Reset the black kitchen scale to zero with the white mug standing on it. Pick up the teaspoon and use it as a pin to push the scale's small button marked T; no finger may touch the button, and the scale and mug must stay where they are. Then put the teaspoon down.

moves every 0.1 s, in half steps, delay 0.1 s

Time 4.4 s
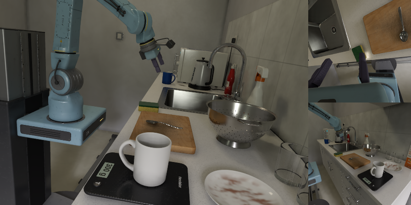C516 R509530472547587518481530406072e415451486

hold
R500504493497500499500
R498510482494500499493
R496522462488502496500
R496534440482502495492
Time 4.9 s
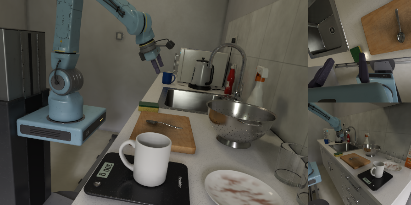C516 R509532469547587516482527405065e415451485

R494546422478500496500
R493552411475500495492
R490554406478498496500
R489556404481496496494
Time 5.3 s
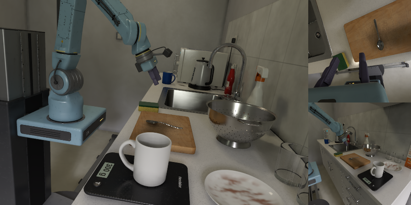C516 R508542452551586501482512402051e420452483

R492554412484496498500
R493548421487494499500
R495536438491494501500
R496522462496496501500
